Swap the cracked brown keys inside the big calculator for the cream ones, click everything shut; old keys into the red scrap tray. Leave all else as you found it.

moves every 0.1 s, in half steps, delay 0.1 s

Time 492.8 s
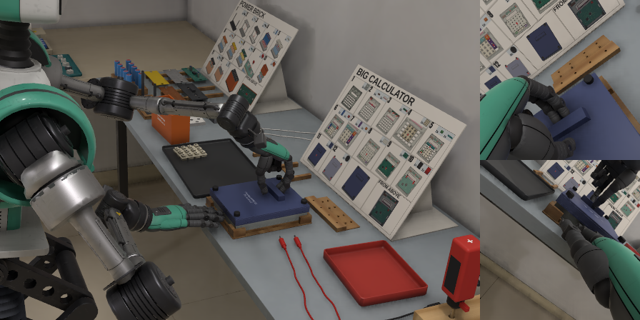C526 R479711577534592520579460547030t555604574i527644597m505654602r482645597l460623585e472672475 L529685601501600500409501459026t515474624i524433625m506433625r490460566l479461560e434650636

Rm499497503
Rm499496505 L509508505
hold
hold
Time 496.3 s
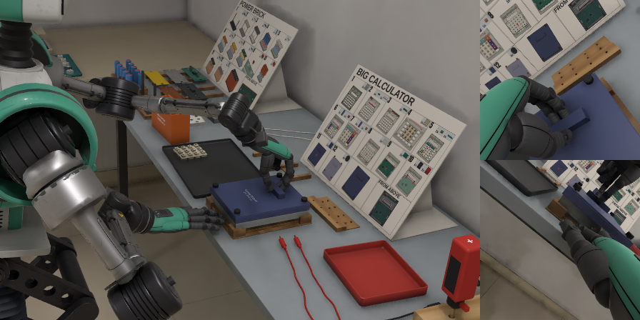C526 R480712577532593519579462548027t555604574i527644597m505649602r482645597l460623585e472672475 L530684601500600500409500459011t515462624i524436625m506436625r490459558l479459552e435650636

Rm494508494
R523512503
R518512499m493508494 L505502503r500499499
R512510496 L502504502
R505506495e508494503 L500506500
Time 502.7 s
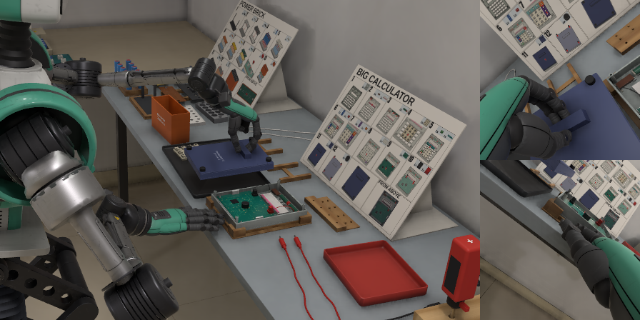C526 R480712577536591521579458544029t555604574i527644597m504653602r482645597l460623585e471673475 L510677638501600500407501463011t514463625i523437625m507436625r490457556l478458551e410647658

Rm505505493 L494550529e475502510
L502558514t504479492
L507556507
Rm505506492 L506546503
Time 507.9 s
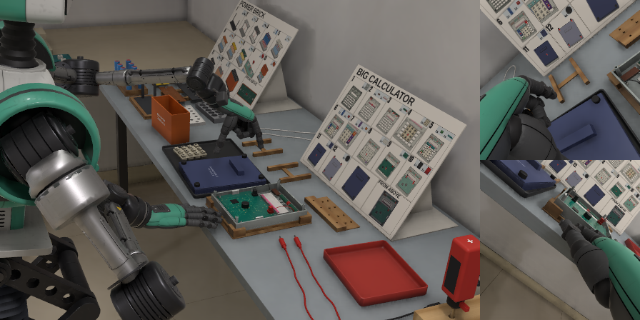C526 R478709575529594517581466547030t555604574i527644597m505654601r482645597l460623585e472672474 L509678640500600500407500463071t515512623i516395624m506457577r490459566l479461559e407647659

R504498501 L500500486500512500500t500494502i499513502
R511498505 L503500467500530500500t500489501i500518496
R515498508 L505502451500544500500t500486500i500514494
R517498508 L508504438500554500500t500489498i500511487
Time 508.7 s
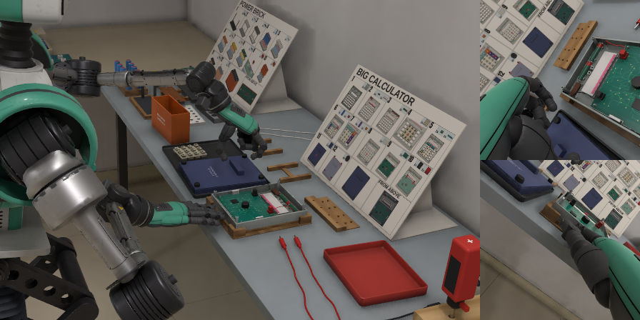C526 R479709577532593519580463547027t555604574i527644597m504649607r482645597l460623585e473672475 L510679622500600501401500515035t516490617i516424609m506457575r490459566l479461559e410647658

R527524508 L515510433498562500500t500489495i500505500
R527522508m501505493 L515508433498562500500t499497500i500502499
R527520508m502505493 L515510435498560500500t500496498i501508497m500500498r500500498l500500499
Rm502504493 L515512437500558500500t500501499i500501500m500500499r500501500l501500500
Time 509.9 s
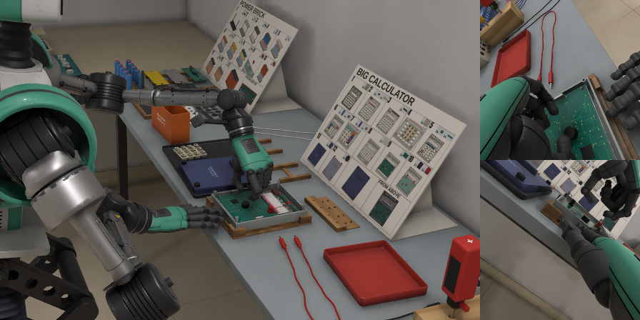C526 R480711577536591521579458545029t555604574i527644597m504652601r482645597l460623585e471673475 L514687593500600500448500586016t517475606i517431607m506457574r490460566l478461560e427651645

hold
Rm502505497
L507506505
L509508507
Rm503505496 L511508507
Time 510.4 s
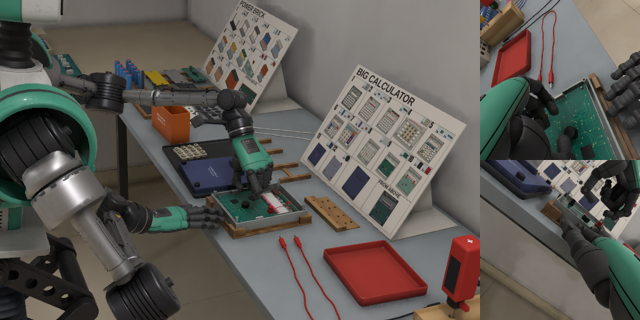C526 R480711577536591521579459545029t555604574i527644597m504652600r482645597l460623585e471673475 L514688594501600501448500585016t517475606i517431607m506457574r490460566l478461560e426651645

Rm503505496 L511506505
L509506505
Rm503508492
Rm503507493
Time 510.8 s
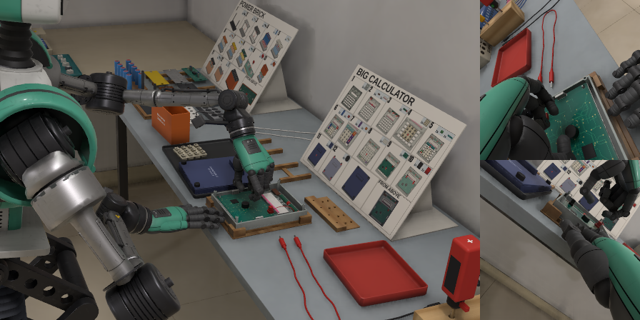C526 R480711577536591521579458545029t555604574i527644597m504652601r482645597l460623585e471673475 L514688594501600500448500585016t517475606i517431607m506457574r490460566l478461560e427651644

Rm503506494 L507508505
Rm503504495 L507518505
Rm503503497 L507528505
L506532503
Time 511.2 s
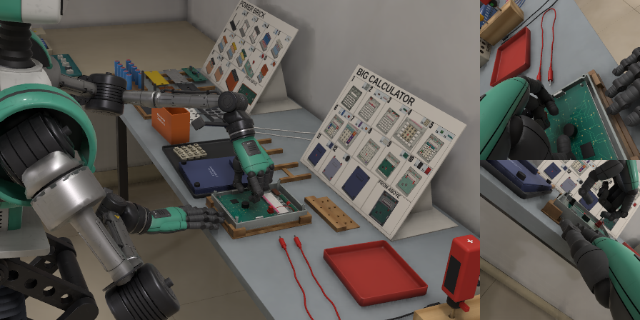C526 R480711577536591521579458545029t555604574i527644597m504653602r482645597l460623585e471673475 L514690594500600501448500585016t517475606i517431607m506457574r490460566l478461560e427651644

L506530503
Rm503504495 L507526505
Rm503505494 L507520505
hold
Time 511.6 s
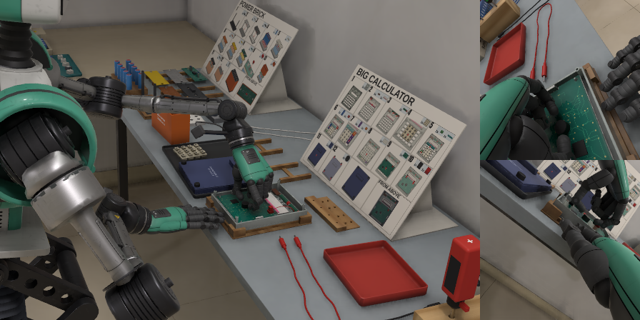C526 R480711577536591521579458545029t555604574i527644597m504653603r482645597l460623585e471673475 L514695594501600500448500585016t517475606i517431607m506457574r490460566l478461560e426653643

Rm503504495
Rm503503496
Rm503502497
Lt500497500i500503500
Rm503504495 Lt500496500i500505500
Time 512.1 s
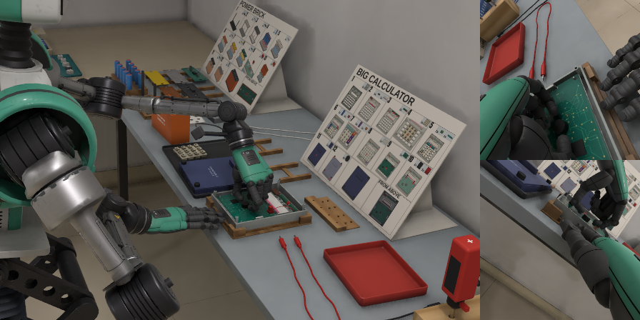C526 R480711577536591521579458545029t555604574i527644597m504653603r482645597l460623585e471673475 L514695594501600500448500585016t517475606i517431607m506457574r490460566l478461560e426653643

Rm503505494
Rm503505493 Lt500497500i501505500
Rm503503496 Li501505500
Rm503501498 Li501505500
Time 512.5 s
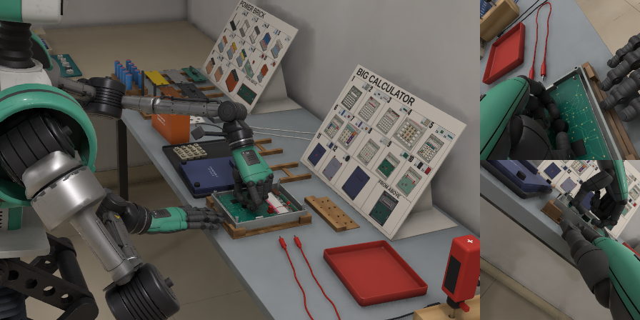C526 R480712577536591521579459545029t555604574i527644597m504653602r482645597l460623585e471673475 L514695594501600500448500585010t517471606i518436608m506457574r490460566l478461560e426653643

Rm503505493 Lt500498500i500505500
Lt500497500i499500500
Lt500501500i500501499
Rm503506491 Lt501492496i502509495m500500498r500500498l500500498
Rm503505491 Lt502484492i504517490m500500497r500500497l501500497
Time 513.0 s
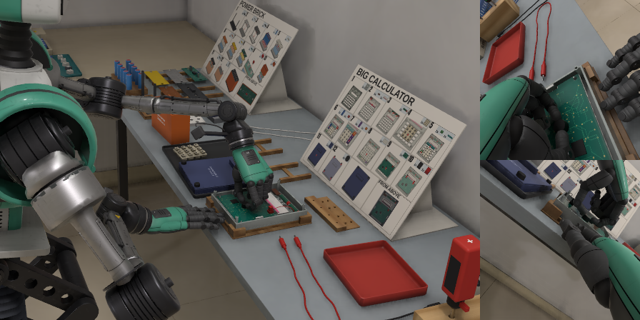C526 R480711577536591521579459545029t555604574i527644597m504653603r482645597l460623585e471673475 L514695594501600500448500585006t517469606i518439608m506457574r490460566l478461560e426653643

Rm503505491 L506504503t502479489i504520487m500500497
Rm502505491 L506502503m500500497r500500497l501499497
Rm503505490 L506500503t503478487i505521486m500500497r500500497
L506496503m500500497r500500497l500500498
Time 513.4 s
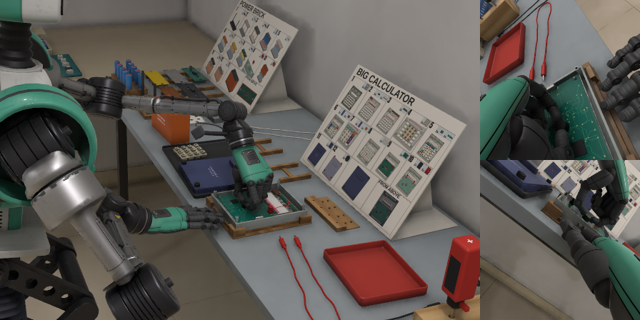C526 R480711577535591521579459545029t555604574i527644597m504653603r482645597l460623585e471673475 L514695594500600501448500585004t518468607i518440608m506457570r490460563l479460556e426653643

Rm503505490 L506494503m500500497r500500497l500500498
Rm502505491 L506492503
L506490503i505521484m500500497r500499497l500499498
Rm502506494 L506490503
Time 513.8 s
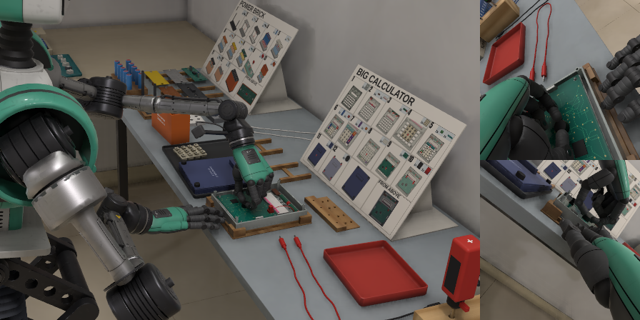C526 R480711577536591521579459545029t555604574i527644597m505652598r482645597l460623585e471673475 L515693594500600500448500585004t517468607i518441609m506457566r491460559l479460554e426653643

Lt503477485i505522484m500499497r499499498l500499498
Rm502507495
Rm502507495
Rm502507495 Lm500499499r500499499l500499499
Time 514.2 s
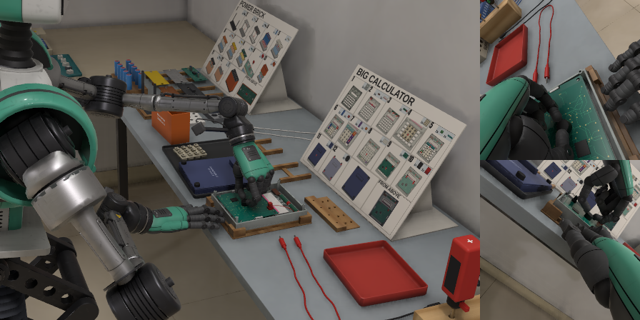C526 R480711577535591521579459545029t555604574i527644597m504652599r482645597l460623585e471673475 L515692594501600500448500585004t517467607i518441609m506456563r490459557l478459552e426652644

Rm502507495 Lt502483490i504517490
R525510507 L505510503t501495498i501505498l500501500
R525506507m502506495 L505512503t500501500i500499500m500501501r500501501l500501501
R523502505m502508492 L505514503t500502500
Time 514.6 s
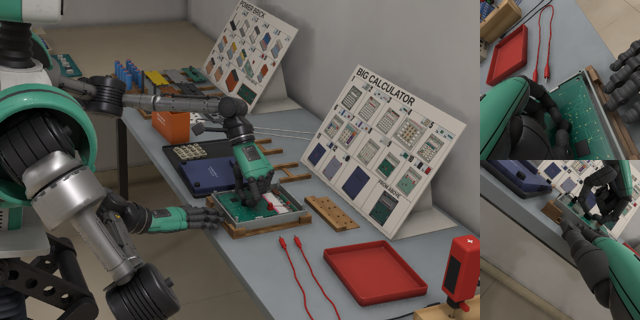C526 R480711577535591521579459545029t555604574i527644597m504653601r482645597l460623585e471673475 L515693594501600500448500585005t517468608i518441609m506455562r490458556l478459551e426652644

R521498505m502506493 L505512503t500503500i500497500
Rm502506493e517486506 Lt500504500i499496500
Rm501503496 Lt500506500i499492499m500500503r500500502l501500501
Rm502507491 Lt500505499i499492499m500500506
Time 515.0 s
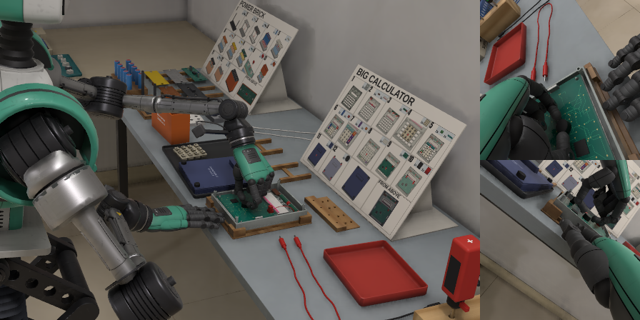C526 R480711577534592520580461546029t555604574i527644597m505652604r482645597l460623585e472672475 L515694594500600500448500585010t517471607i518437609m506456564r490459557l478459552e426653643

Li500495499m500501507r500501506l501502505
Rm501507490 Lm500500506
R521504507 Lm500500505r500500502l500500503
Rm501507490 L504502501r500500502l500500503
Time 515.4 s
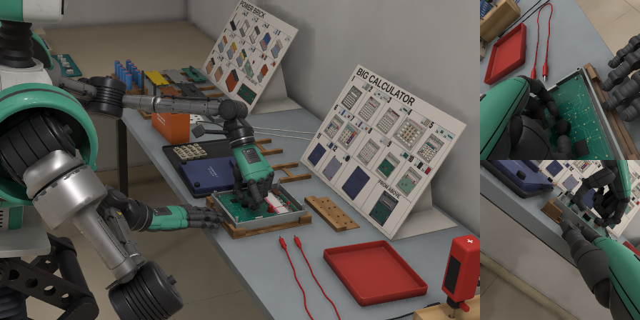C526 R480711577533592519580462546029t555604574i527644597m505653603r482645597l460623585e472672475 L515694594500600500448500585017t517475606i517431608m506457572r490460563l479461557e426653643

Lr500500502l500500502
hold
Rm501507489 Lr500500502l500500501
Rm501507489
Rm501507489
R515500504m501507488 L503496504
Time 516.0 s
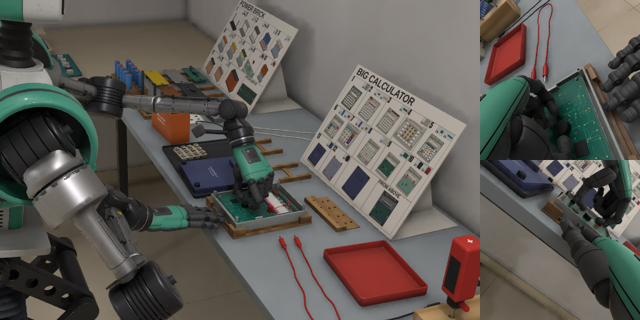C526 R480711577533592519580462546029t555604574i527644597m505653603r482645597l460623585e472672475 L515694594500600500448500585017t517475606i517431608m506456574r490460566l478461559e426653643

R506498499m501507488 L503484506
R495486497m501507488 L500478514
R489468493495498507500m500503493 L493476525e493484519
R497448490495492507500m500504490 L485482538
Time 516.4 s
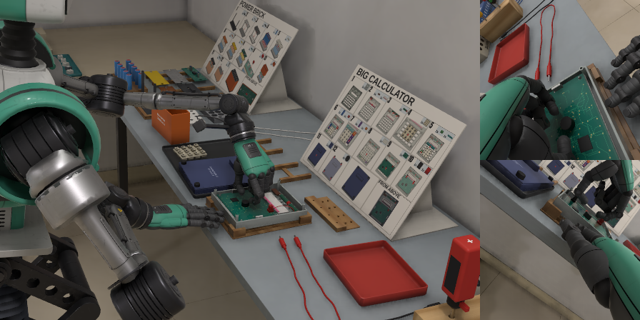C526 R479709576531593518581464547031t555604574i527644597m506657598r482645597l460623585e472672475 L515691597500600500448500585017t517475606i517431608m506456574r490460566l478461560e426652644

R514436488493484507500m499499500 L479490551502500500500
R541434488491470507500m499498503e543436460 L479498553502502502500
R565440487487458508500m499497506e549410445 L482502547
R580446483483452510500m499498504 L490502532500500502500
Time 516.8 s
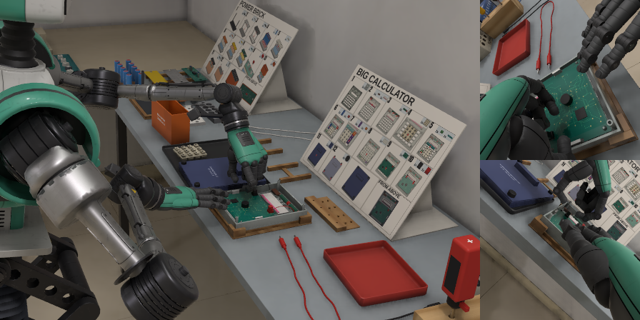C526 R483696574524596516573471561031t555604574i527644597m505656597r482645597l460623585e478664470 L510689607500600501449499586017t517475606i517431608m506456574r490460566l478461560e421650650

R588448482484448512500m500498504 L496500515
R590446481484446512500m500498503 L498500502
R593446483486446512500
R593446485485448510500
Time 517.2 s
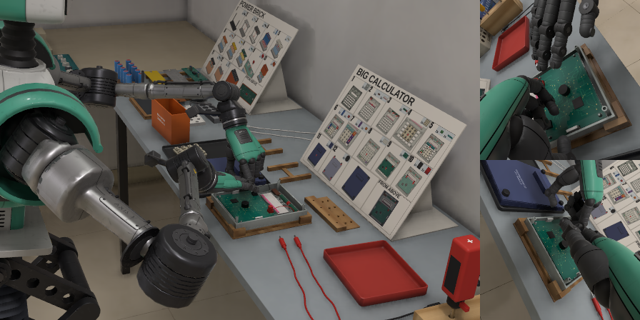C526 R501685569511599509546487588030t555604574i527644597m504654601r482645597l460623585e485643459 L509689610499600501448499586017t517475606i517431608m506456574r490460566l478461560e419649651

R591450485487450510500
R577456489489456510500
R559466490491466509500
R535478493493478505500
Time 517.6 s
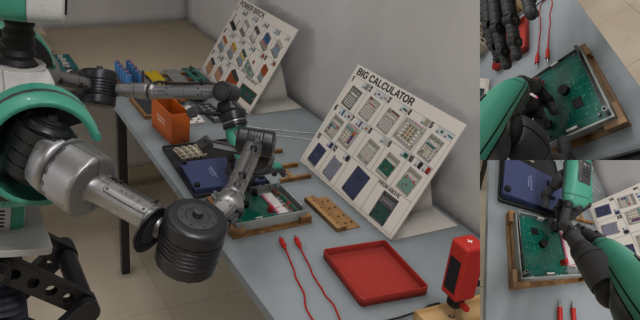C526 R518675567501600502513498599030t555604574i527644597m504654602r482645597l460623585e490634461 L509689610499600501448498586017t517475606i517431608m506456574r490460566l478461560e419649651

hold
R502498500
hold
R500500500
hold
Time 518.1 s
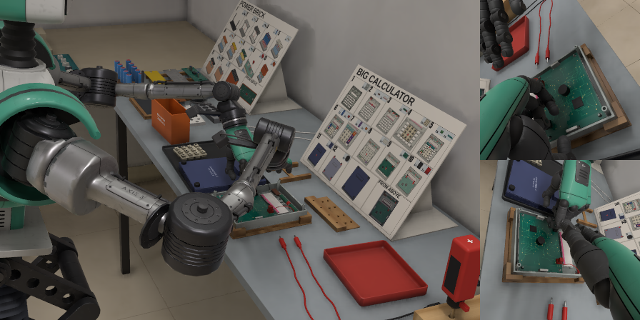C526 R521673566500600500507500600030t555604574i527644597m504654602r482645597l460623585e492633464 L509689610499600501448499586017t517475606i517431608m506456574r490460566l478461560e419649651

hold
L496496499
L495496497
hold
hold
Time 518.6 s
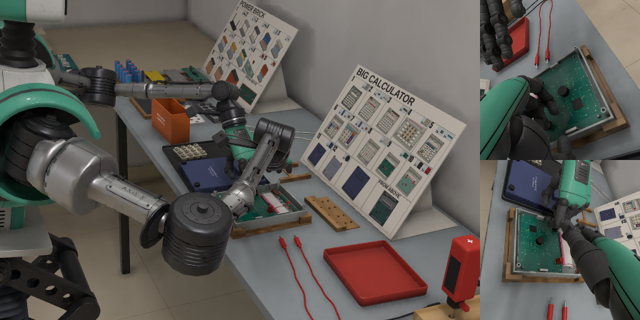C526 R521673566500600500507500600030t555604574i527644597m504654602r482645597l460623585e492633464 L509689609499600501448499586017t517475606i517431608m506456574r490460566l478461560e419649651

L498498500
Rt509494503i498496504m500494506r500499501
Rt523470519i494485515m499460523r501479516l501494506
Rt516440537i491473521m500412512r504434521l505464519 L500500500
Rt484416546i491472519m502405473r507405489l514427505
Rt446414532i495477512m502437453r506424453l517427472
